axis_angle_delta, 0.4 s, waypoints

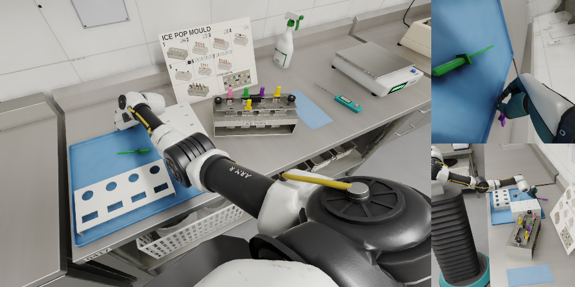R 724 -103 933, 58 -15 -80, 25 97 0, 0, tips 20 38 124, 16 57 125, 7 45 63, -10 42 56, -22 42 51. Base. Head -35 52. Camera 55 -46 1553, 50 -36 -79, -58 -81 0

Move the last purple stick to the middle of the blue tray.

position: -0.4 0.1 1.5; rotation: 0.99 -0.07 -0.07 0.1; thumb: -0.2 1.7 -0.7; index: 0.3 -1.8 -0.7; middle: 0.0 0.0 0.0; ring: 0.0 0.0 0.0; little: 0.1 -0.1 0.1
base: 0.0 0.0 0.0
head: 0.1 -0.2
